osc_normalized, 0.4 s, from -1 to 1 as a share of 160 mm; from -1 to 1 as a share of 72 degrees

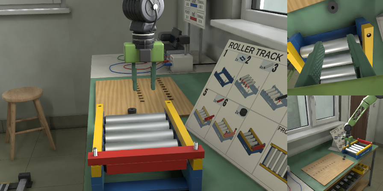R 873 137 129, -1 0 -100, 93 -37 -1, 43. Base. Camera 427 -699 434, 44 84 -32, 88 -47 -2

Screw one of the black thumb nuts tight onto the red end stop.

[0.107, 0.201, -0.403, -0.006, -0.002, 0.131, 0.18, 0.000, 0.000, 0.000]
